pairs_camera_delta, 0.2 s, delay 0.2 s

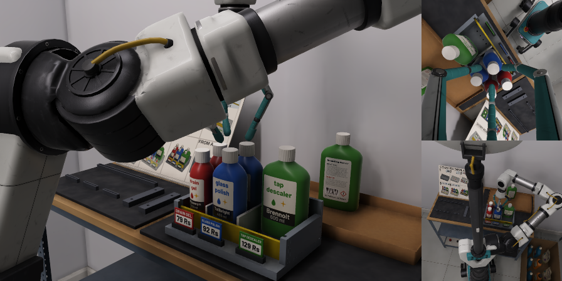R 41 -13 816, -1 97 25, -96 -8 27, 50, tips 0 -31 199, 27 16 200, -27 16 200. Base. Camera 1232, 0 -97 -26

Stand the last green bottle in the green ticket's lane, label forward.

position x=+73 y=-40 z=+35 rotation rx=-0.1 ry=-18.7 rz=-4.9 grip=-1 thumb thumb_x=+0 thumb_y=+0 thumb_z=+0 index index_x=+0 index_y=+1 index_z=-1 middle middle_x=+0 middle_y=+0 middle_z=+0
